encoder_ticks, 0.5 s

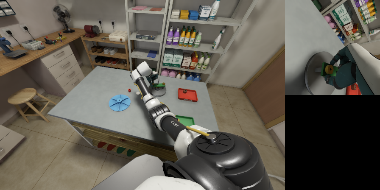R joints 43 16 63 -24 -86 32, 567 -473 921, -24 -20 -95, 66 -75 0, 17, tips 14 24 124, 16 68 126, 7 44 69, -10 40 61, -22 40 56. Torso joints 358. Base. Head -33 45. Camera 76 -48 1460, 57 -38 -73, -54 -84 2
2534,2226,2770,1779,1075,2407,17,14,24,124,16,68,126,7,44,69,-10,40,61,-22,40,56,358,0,0,2048,1673,2559

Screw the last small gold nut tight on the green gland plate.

2412,2426,2971,2378,1184,1975,16,14,25,124,15,69,125,6,44,74,-10,40,64,-22,40,59,358,0,0,2048,1673,2559
